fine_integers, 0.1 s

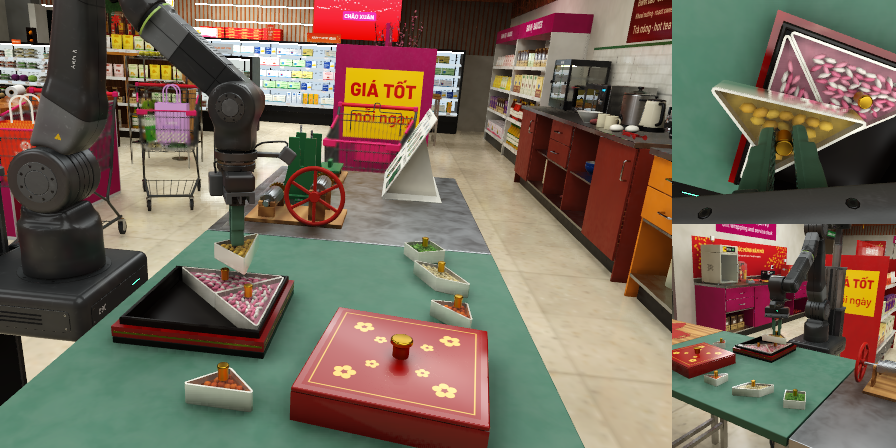R 417 -48 938, 0 1 -100, 40 -92 -1, 14. Base. Camera 671 -900 1238, -9 95 -29, 99 11 5
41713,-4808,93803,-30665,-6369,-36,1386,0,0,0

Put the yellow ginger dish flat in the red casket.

38722,-9689,93771,-29780,-9954,-38,22,-4,-5,1
